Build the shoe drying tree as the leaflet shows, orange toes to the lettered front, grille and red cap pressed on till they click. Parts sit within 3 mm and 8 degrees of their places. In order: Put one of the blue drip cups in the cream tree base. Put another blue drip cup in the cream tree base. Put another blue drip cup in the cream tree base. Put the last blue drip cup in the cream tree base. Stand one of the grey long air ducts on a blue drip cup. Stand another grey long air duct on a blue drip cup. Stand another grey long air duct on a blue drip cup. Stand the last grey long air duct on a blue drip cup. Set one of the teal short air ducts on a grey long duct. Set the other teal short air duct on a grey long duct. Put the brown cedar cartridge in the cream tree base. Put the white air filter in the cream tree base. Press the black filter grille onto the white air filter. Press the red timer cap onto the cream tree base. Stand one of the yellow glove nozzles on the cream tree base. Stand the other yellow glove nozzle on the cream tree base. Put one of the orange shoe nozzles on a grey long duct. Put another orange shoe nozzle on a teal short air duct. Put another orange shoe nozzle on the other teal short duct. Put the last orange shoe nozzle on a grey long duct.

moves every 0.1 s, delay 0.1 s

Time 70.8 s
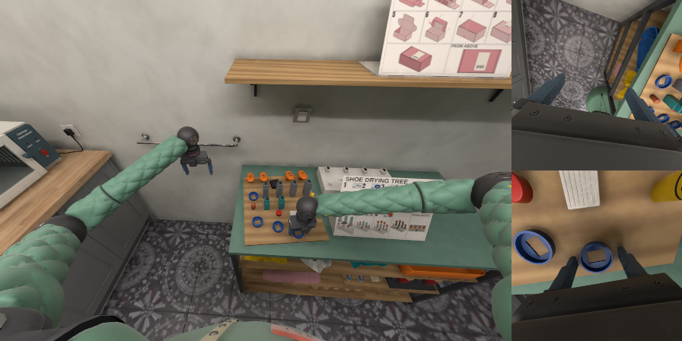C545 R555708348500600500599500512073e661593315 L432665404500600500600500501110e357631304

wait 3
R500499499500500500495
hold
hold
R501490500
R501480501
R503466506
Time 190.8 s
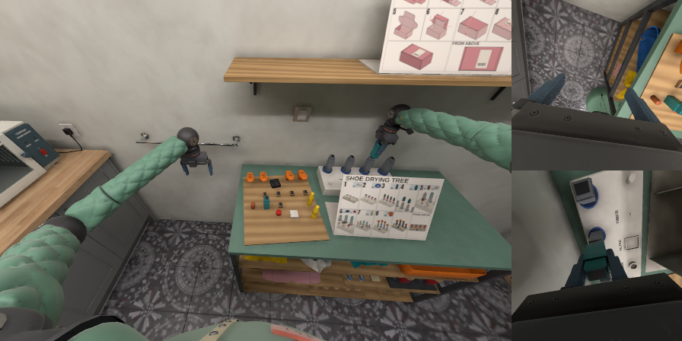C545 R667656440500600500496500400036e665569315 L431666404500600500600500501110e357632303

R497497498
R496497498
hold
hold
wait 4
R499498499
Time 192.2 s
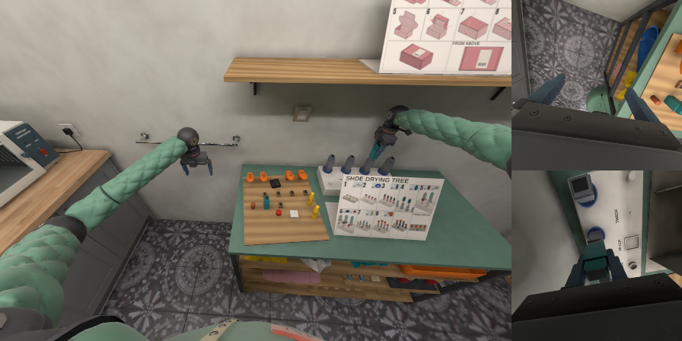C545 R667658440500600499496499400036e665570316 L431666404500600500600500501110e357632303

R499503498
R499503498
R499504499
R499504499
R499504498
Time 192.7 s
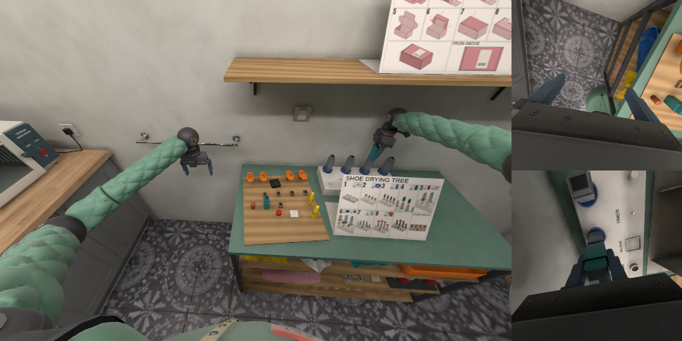C545 R667662440500600499496499400036e664571317 L431666404500600500600500501110e357632303

R499503498
R499502498
R499500499
hold
hold
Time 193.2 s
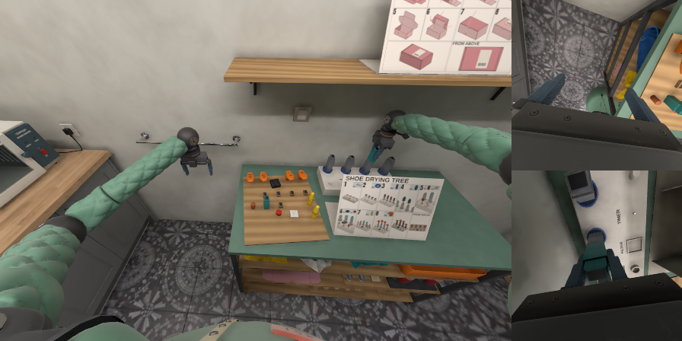C545 R667663440500600499496499400036e664572317 L432666404500600500600500501110e357632303

R499498499500500500517
hold
hold
R499496498
R498488498
R496477498
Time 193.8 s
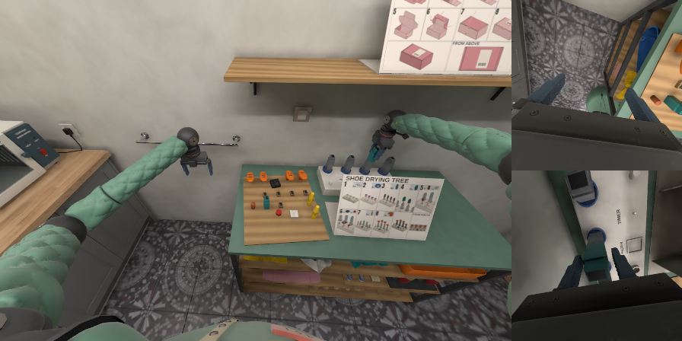C545 R667663440500600499496499400053e664571316 L432666404500600500600500501110e357632303

R488464499e494487508
R478457499e494482508
R463463498
R453479496
R446492494
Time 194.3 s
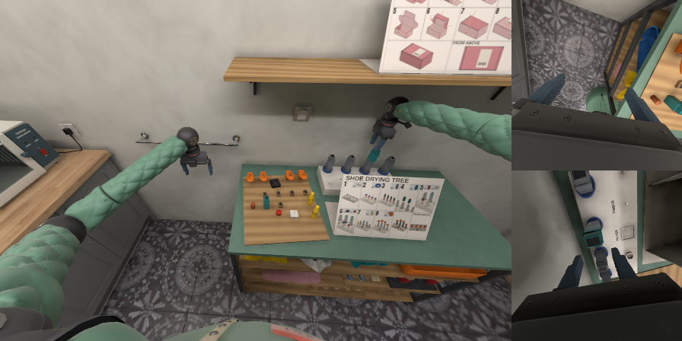C545 R655646439500600499496499400053e666562315 L431665404500600500600500501110e356632303

R445501492
R446507488500499500500
R447509485500498501500
R448509482e490504511
R449509480500499500500
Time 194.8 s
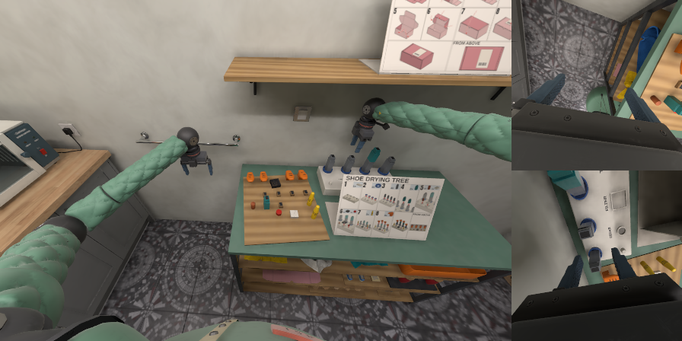C545 R627649433500600499498499400053e666562315 L432666404500600500600500501110e357632303

R449509478500498500500
R449511476
R450511475500499500500
R452511474500499500500
R452510475e488507512
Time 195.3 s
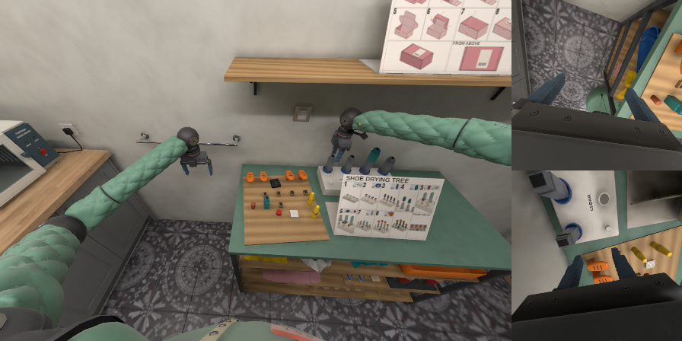C545 R600655421500600499500499400053e664564317 L432666404500600500600500501110e357632303

R453510475500499501500e486507514
R451511475500498500500e483507517
R451512474500498500500e482508518
R451512475
R451511477500499500500
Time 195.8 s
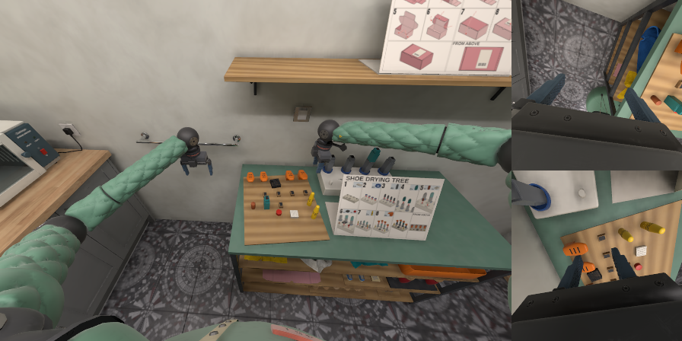C545 R575661408500600500502500400053e659565323 L432665404500600500600500501110e357631303

R453512478500498500500
R451514477
R452514477
R451514478500499500500e470513522
R452515479500498500500e468514522
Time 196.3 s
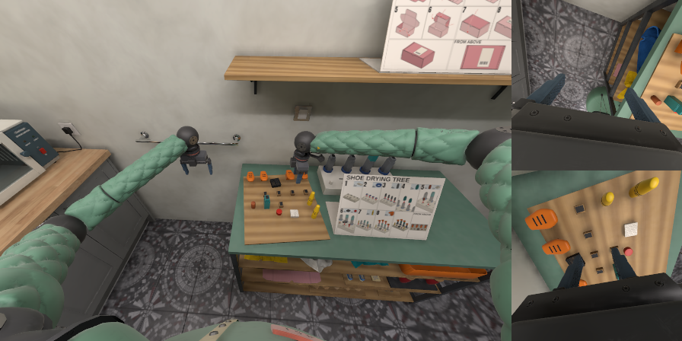C545 R549668396500600500504500400053e647571332 L432665404500600500600500501110e357631303

R453515480e468513521
R453517480500499501500
R455516482
R464517484501499500500
R472515487501499500500
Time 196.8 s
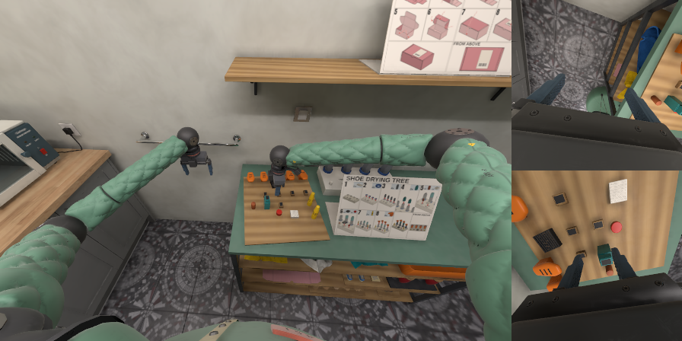C545 R524679386500600500507500400053e632579341 L432666404500600500600500501110e358632303

R483512492
R492509495
R498504498
hold
hold
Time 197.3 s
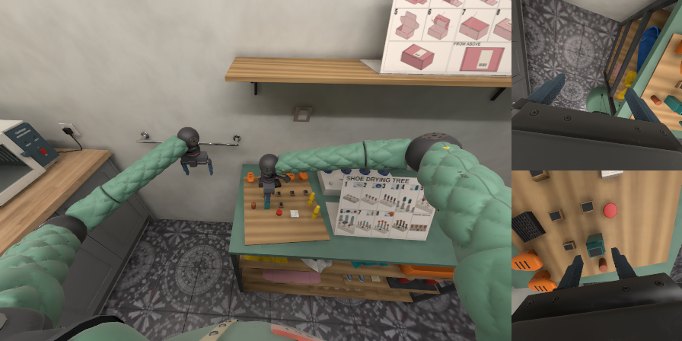C545 R518684384500600500507500400053e628582343 L432666404500600500600500501110e358632303

hold
hold
hold
R503499499
hold
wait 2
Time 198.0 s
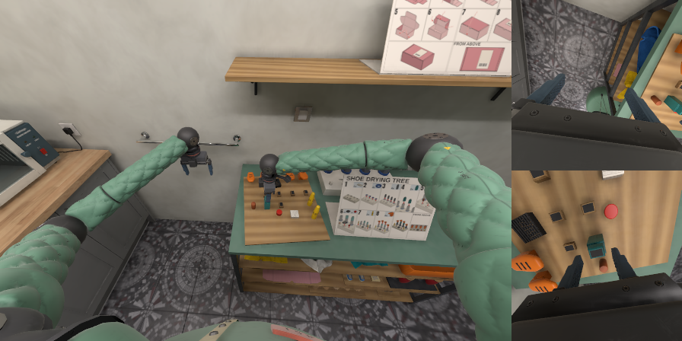C545 R518684384500600500507500400053e629582342 L432666404500600500600500501110e358632303

hold
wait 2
R502508499
R502518498
R501526498
R501528499
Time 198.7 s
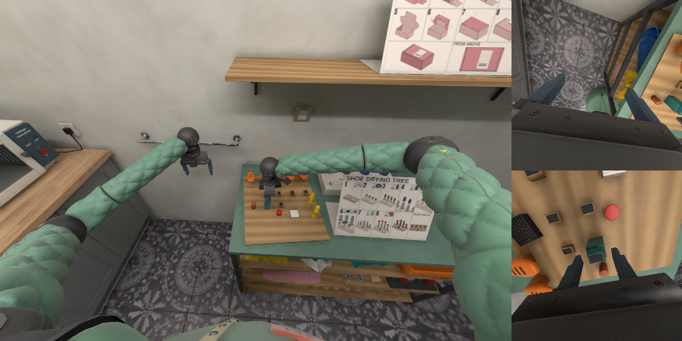C545 R518691384500600500507500400053e627586342 L432666404500600500600500501110e358632303

R501524499e489514502
R501516499
R500505499
R501501498
hold
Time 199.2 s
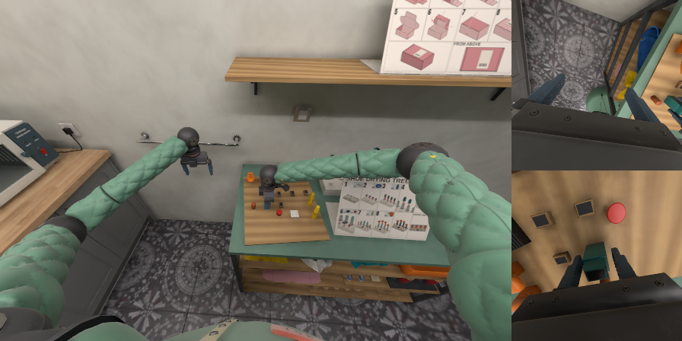C545 R519699384500600500507500400053e626590342 L432666404500600500600500501110e358632303

R501499499500500500475
hold
hold
hold
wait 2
R501484499
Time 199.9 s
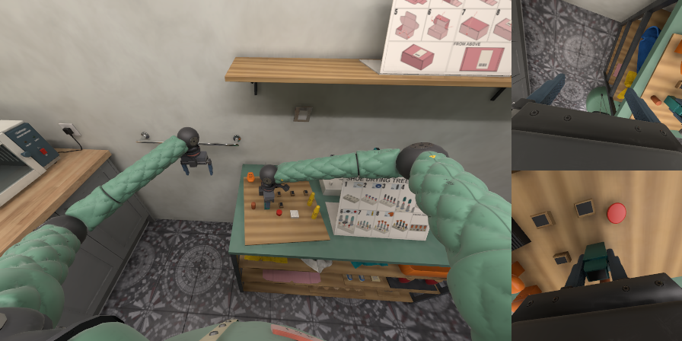C545 R519699384500600500507500400036e626590342 L432666404500600500600500501110e358632303

R503470500
R513466505
R526473509
R538476515500501500500
R544478518500502500500
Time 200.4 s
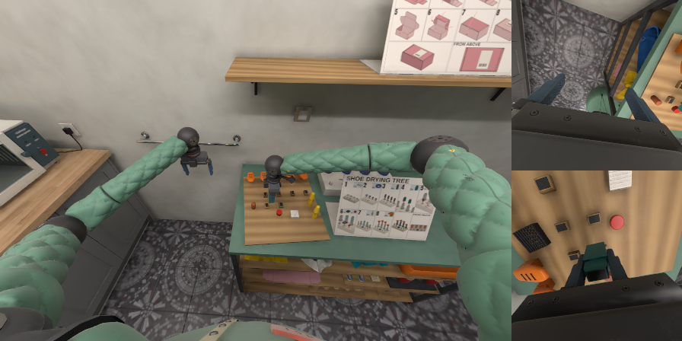C545 R528685388500600500507500400036e635581339 L432666404500600500600500501110e358632303

R546480519
R547480521500501500500e521488488
R546481519500501500500e518489489
R548481520500502500500e517489489
R547482520
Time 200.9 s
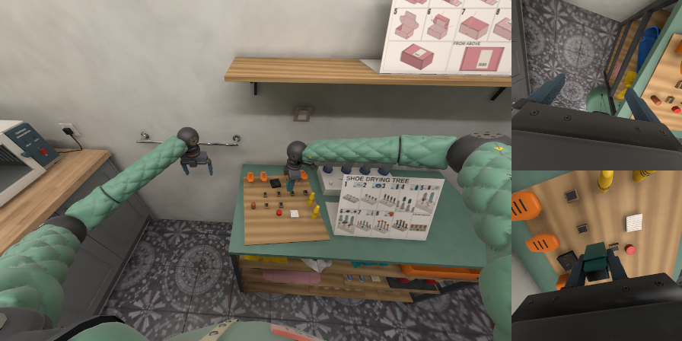C545 R552675399500600500504500400036e649574331 L432666404500600500600500501110e357632303

R547483520500501500500
R547483520
R547483519500501499500
R547483520500502499500
R547483520e507494494
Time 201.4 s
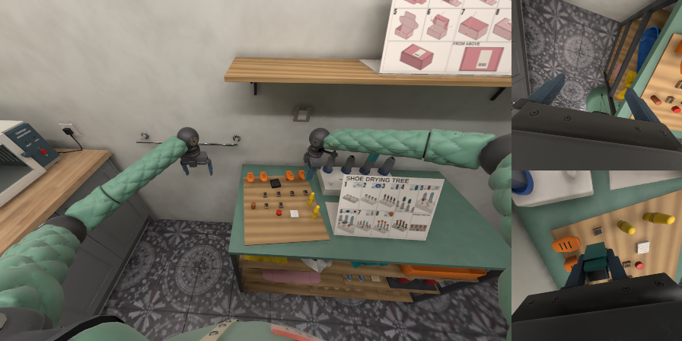C545 R577667411500600500502500400036e658569323 L432666404500600500600500501110e357632303

R548483520501502500500e506494495
R546483520
R547483520500501500500
R547483520500501500500
R546483521
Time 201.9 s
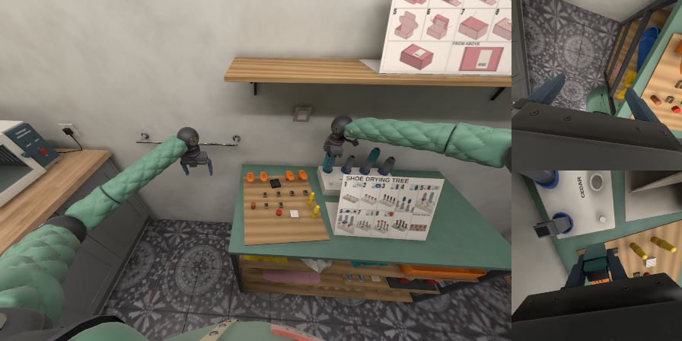C545 R602659423500600500499500400036e664565318 L432666404500600500600500501110e357632303

R546484521500501499500
R547484521500502499500
R547486521e492498508
R547490520501501500500
R545493519501501500500
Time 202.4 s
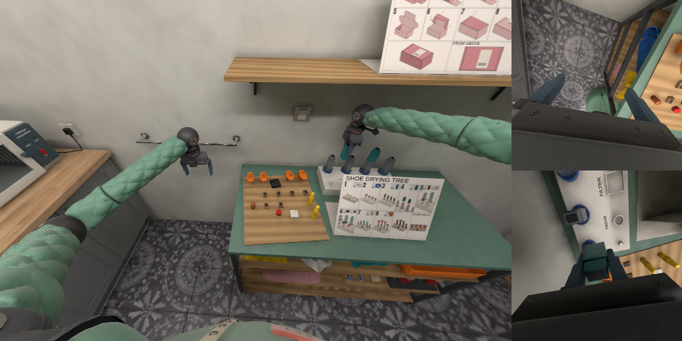C545 R627652435500600500497500400036e665563317 L432666404500600500600500501110e357632303

R537501515500501499500
R528506511500501499500
R515509506
R505507501
R500504499
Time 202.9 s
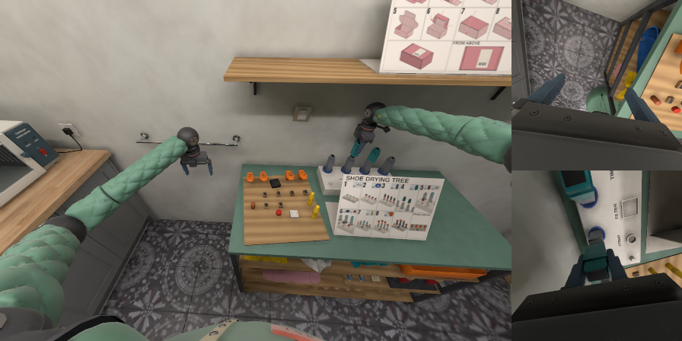C545 R640655441500600500496500400036e662566319 L432666404500600500600500501110e357631303

hold
hold
hold
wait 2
R498498498
R497498498
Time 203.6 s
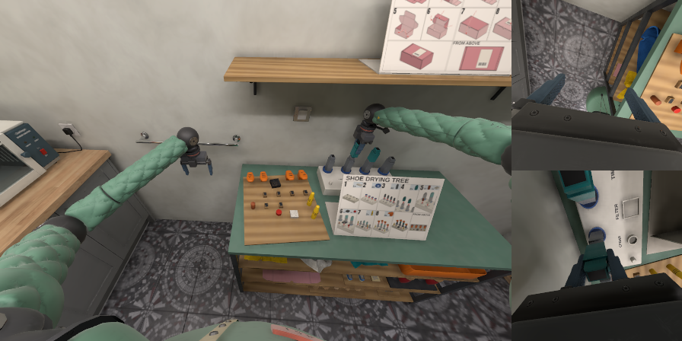C545 R640656441501600500496500400036e662566319 L432666404500600500600500501110e357632303

hold
hold
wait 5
R500500499
R500502499499500501500
R500504499
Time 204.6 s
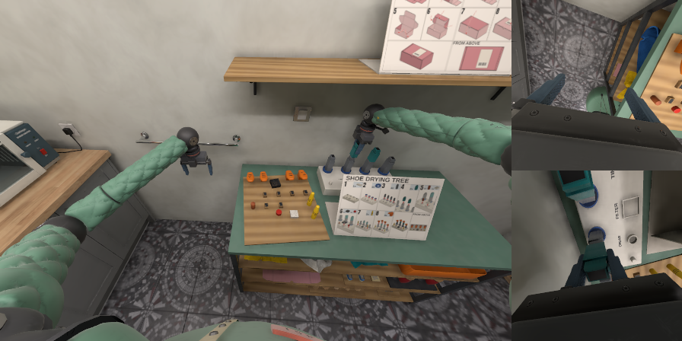C545 R639657441500600499496499400036e662567319 L432665404500600500600500501110e357631303

R500504499
R500504499
R499503498
R499503498
R500504498
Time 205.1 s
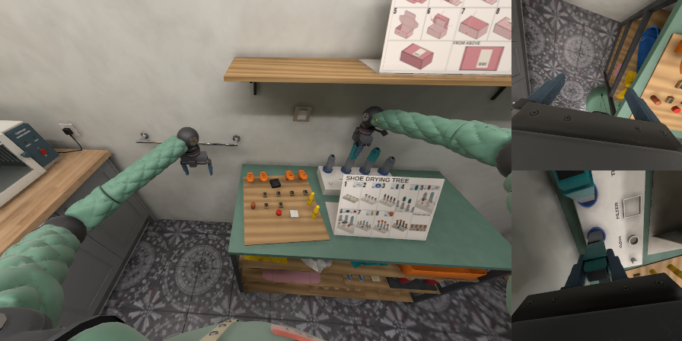C545 R639660441500600499496499400036e661568320 L432665404500600500600500501110e357631303

R500504499
R499504499
R499504499
R499503498
hold
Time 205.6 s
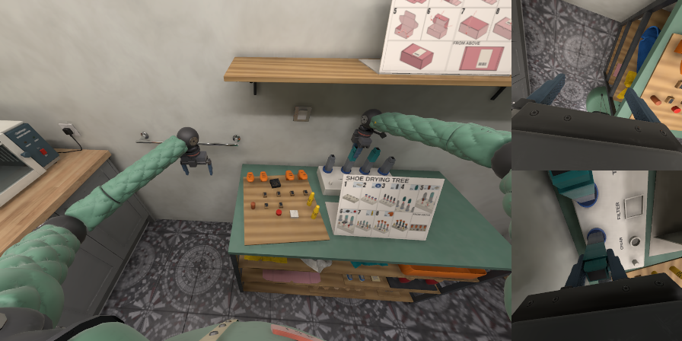C545 R640663441500600499496499400036e661570320 L432666404500600500600500501110e357631303

hold
hold
R500499499500500500517
R500498499
hold
R499496499
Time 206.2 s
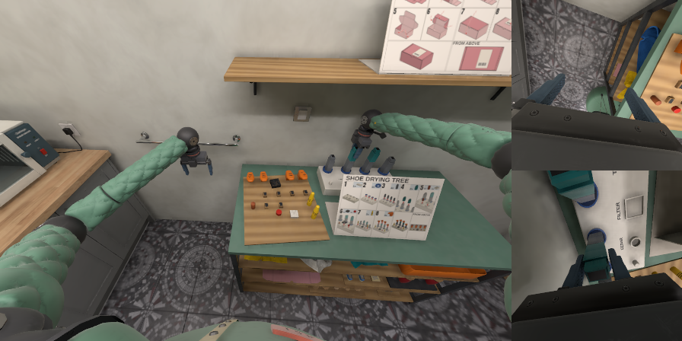C545 R640663441500600499496499400053e661570320 L432666404500600500600500501110e357632303

R498488498
R496478498
R489466499
R480459499
R465462496e490484511
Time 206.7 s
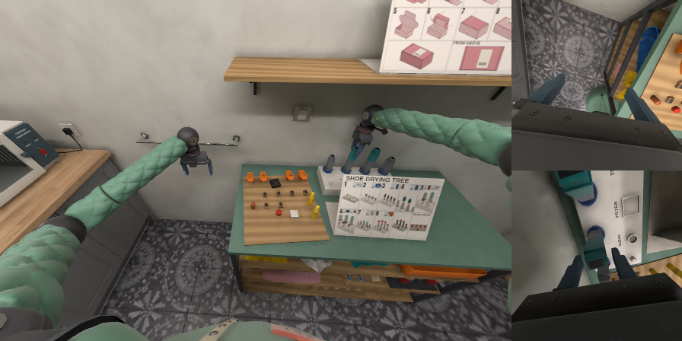C545 R636653441500600499496499400053e662565319 L431665404500600500600500501110e356631303

R454473492500499500500
R449487487500494500500
R448496482500488500500
R450502479500484500500
R451505478500483500500
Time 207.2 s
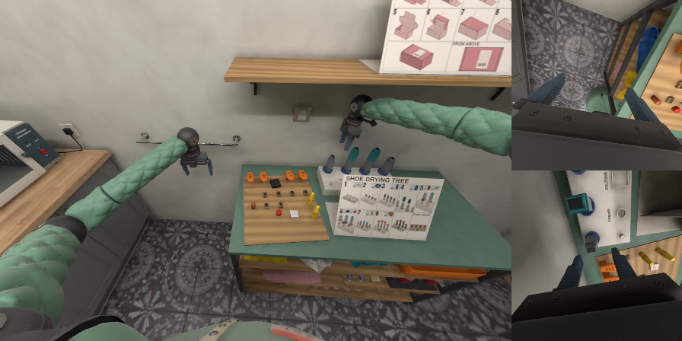C545 R613645435500600500508500400053e662560320 L432666404500600500600500501110e357632303

R451508476499482500500
R452509475499482500500e486505514
R452511475500482500500e487505512
R452512476500483501500e486508513
R452514475500483501500e483510516
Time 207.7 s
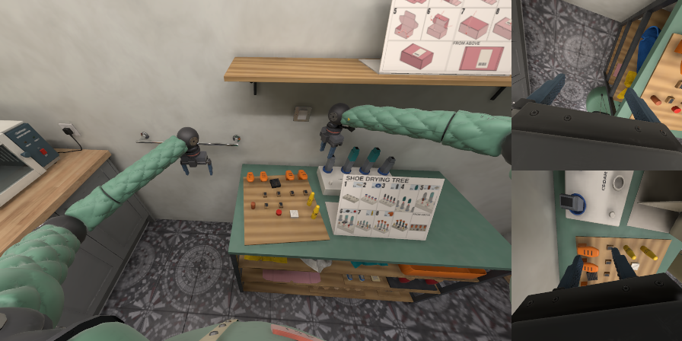C545 R587651422501600500540499408053e659562323 L432666404500600500600500501110e357632303

R455515476500483500500
R454514476500482500500
R454516476500482501487
R455518477500483501500
R455518477500483500500
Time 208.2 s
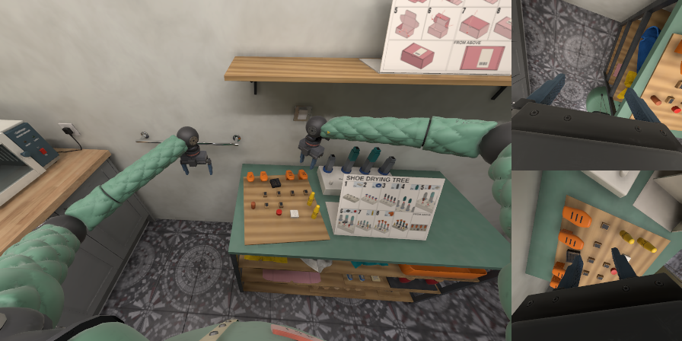C545 R562658410500600500567500426042e652565329 L432665404500600500600500501110e357631303

R454519477500482500500e473512520
R455519478500483500500e470512521
R455520478500483500500e470513520
R456520479500483501500
R455520479500482501500
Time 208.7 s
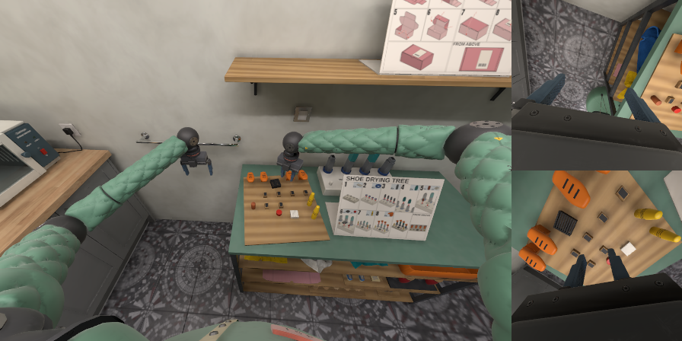C545 R538670398501600500587499451040e639571338 L432666404500600500600500501110e358632303

R455521479500483500500
R456523479500484500500
R457523480500486500500
R458524481500492501500
R461523483
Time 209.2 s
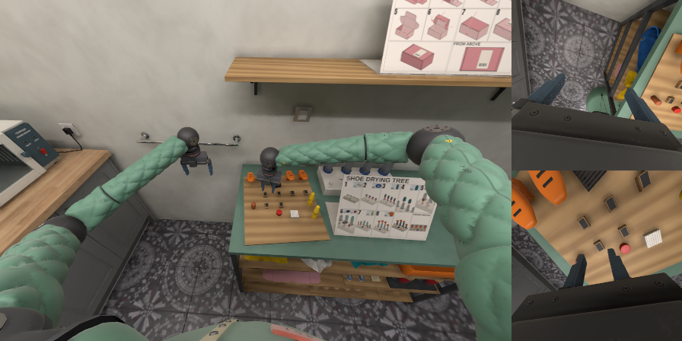C545 R514683387501600500598499478040e622580346 L432666404500600500600500501110e358632303

R468522485
R475520488
R486514492e481511505
R494509496
R498503498
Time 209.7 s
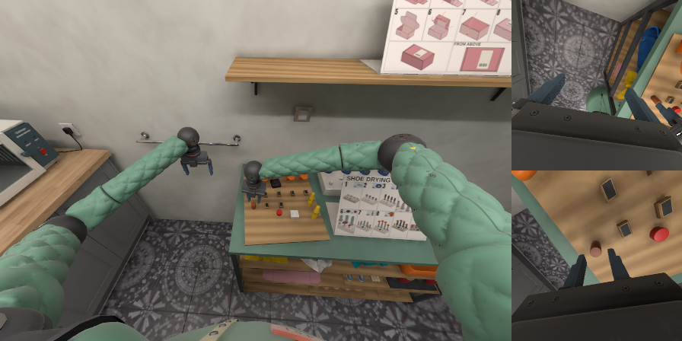C545 R501693381500600500598500478040e612587349 L432666404500600500600500501110e358632303

R500500498
hold
hold
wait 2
R502499499
R503499499
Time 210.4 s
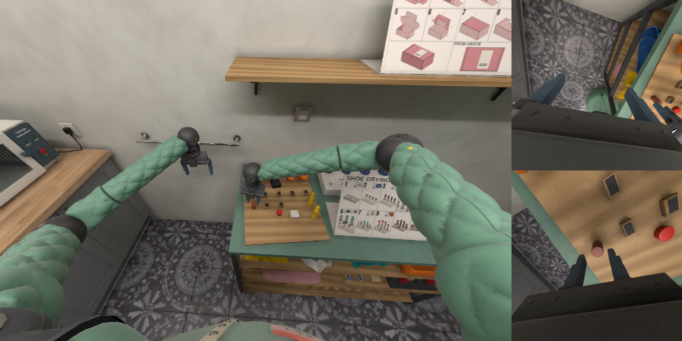C545 R500694381500600500598500478040e612587349 L432666404500600500600500501110e358632303

hold
hold
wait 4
R501503499
R502508500
R502513500
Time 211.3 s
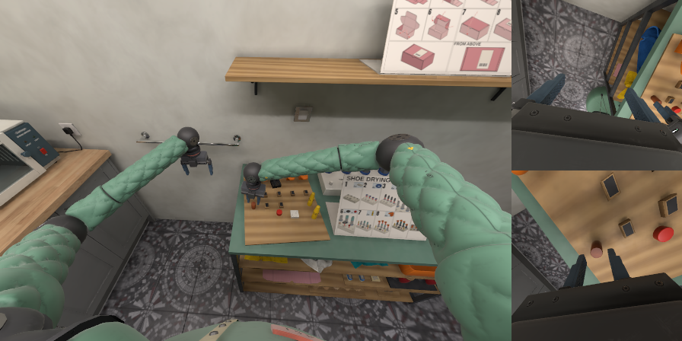C545 R501696381500600500598500478040e612588349 L432666404500600500600500501110e358632303

R501515499
R501513498
R501508499
hold
hold
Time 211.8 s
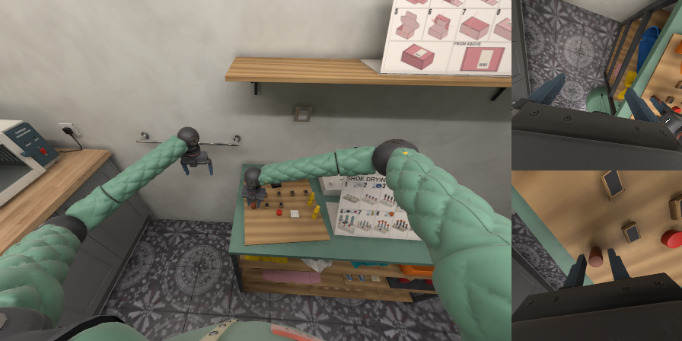C545 R501702382500600500598500478040e611592348 L432666404500600500600500501110e358632303

R500498499500500500479
hold
hold
hold
hold
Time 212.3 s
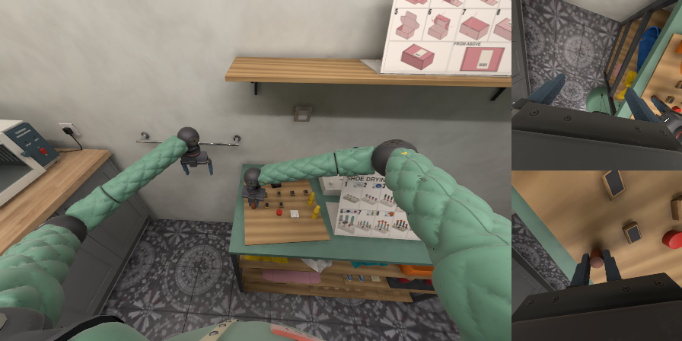C545 R501702382500600500598500478023e610592348 L432666404500600500600500501110e358632303

hold
R501499499501500500495
hold
hold
R506492500
R513483502
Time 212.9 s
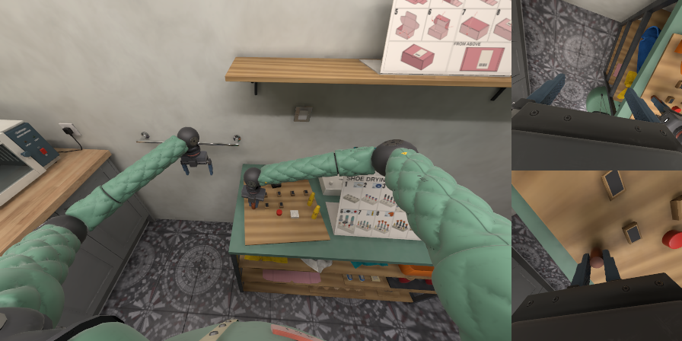C545 R502701382500600500598500478023e611591348 L432666404500600500600500501110e358632303

R525474506
R537470509
R544471510499500500500
R548473512
R548477512
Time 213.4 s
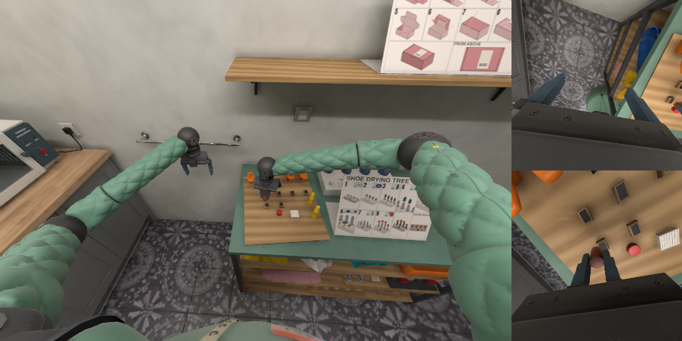C545 R520688387500600500598500478023e628581343 L432665404500600500600500501110e358632303

R550477514
R550480515e527485486
R550483515
R550486515
R552489516
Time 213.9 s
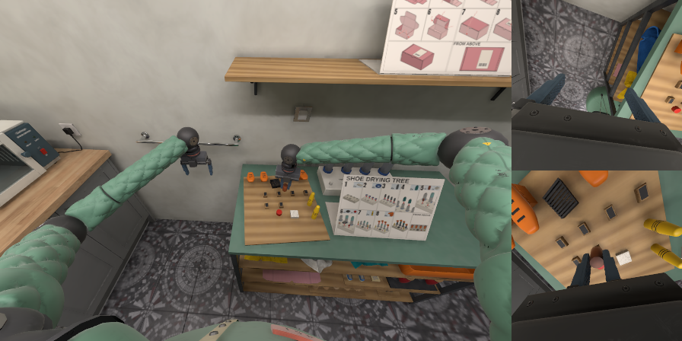C545 R546678396500600500598500478023e645573334 L432666404500600500600500501110e358632303

R552491517
R553493517
R553496517e515499487
R553498517e513497489
R553500516501500500500
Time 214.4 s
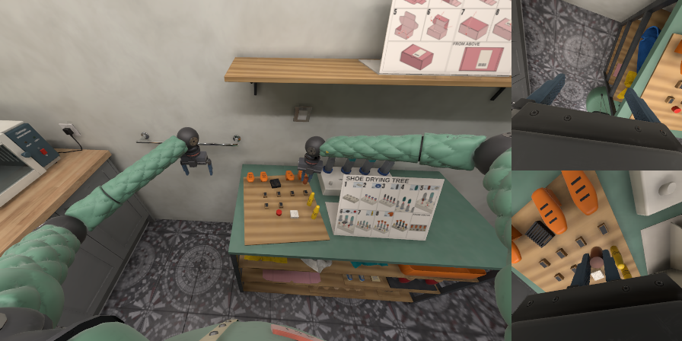C545 R574676406500600500598500478023e657569324 L432666404500600500600500501110e357632303

R552501514
R554501513
R553503510
R554502507
R554501504e509502489
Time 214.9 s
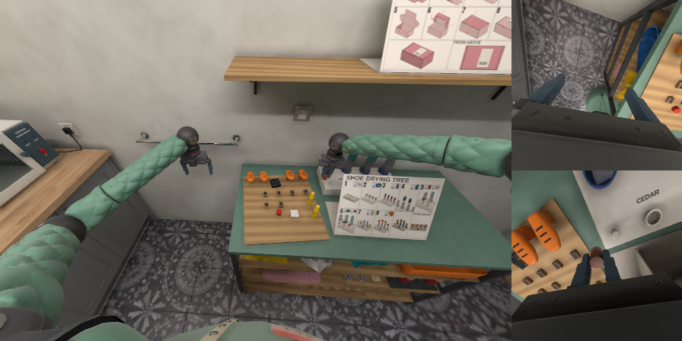C545 R602677413500600500598501478023e666570315 L432665404500600500600500501110e357631303

R553502501e508502490
R551503499e507503491
R541507496
R534508496500500499500
R519509497
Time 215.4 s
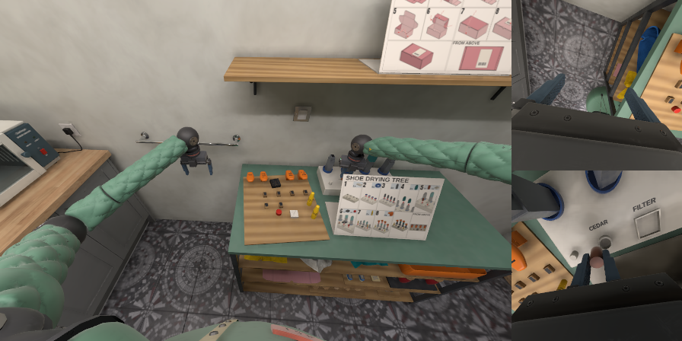C545 R626681413500600500598500478023e672571307 L431665404500600500600500501110e357632303

R508507498
R501504498
hold
hold
hold
hold
